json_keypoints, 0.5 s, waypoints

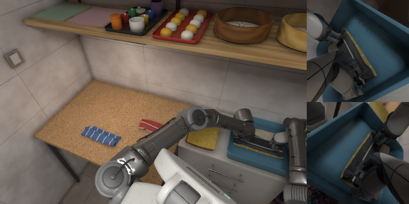R 770 -358 844, 19 -37 -91, 1 93 -38, 31, tips 15 27 134, 26 75 135, 7 74 135, -11 43 71. L 755 -125 844, 26 40 -88, -18 91 37, 31, tips 15 -28 134, 25 -75 136, 6 -74 136, -11 -43 72. Base. Camera -53 -28 1806, 62 37 -69, 46 -88 -5
{"right": {"points": [746.6, -313.3, 952.5, 769.5, -381.9, 853.3, 770.2, -334.2, 833.9], "thumb": [14.6, 26.7, 134.1], "index": [25.6, 74.6, 135.1], "middle": [6.8, 74.1, 135.2], "ring": [-11.1, 43.2, 71.4]}, "left": {"points": [724.1, -173.2, 948.8, 750.7, -101.7, 852.9, 759.8, -147.8, 834.3], "thumb": [14.8, -27.6, 133.8], "index": [25.4, -74.6, 135.7], "middle": [6.5, -74.1, 135.7], "ring": [-10.7, -43.1, 71.5]}, "base": [0.0, 0.0, 0.000]}

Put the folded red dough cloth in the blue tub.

{"right": {"points": [738.5, -316.5, 1018.9, 764.5, -375.6, 914.5, 764.9, -325.8, 899.4], "thumb": [14.6, 26.1, 133.5], "index": [25.5, 74.7, 135.0], "middle": [6.8, 74.0, 135.2], "ring": [-11.1, 43.9, 70.8]}, "left": {"points": [715.9, -146.3, 1017.5, 746.9, -89.4, 913.2, 753.8, -139.3, 900.9], "thumb": [14.3, -27.5, 133.7], "index": [25.5, -75.0, 135.6], "middle": [6.5, -74.6, 136.0], "ring": [-10.7, -43.1, 71.6]}}
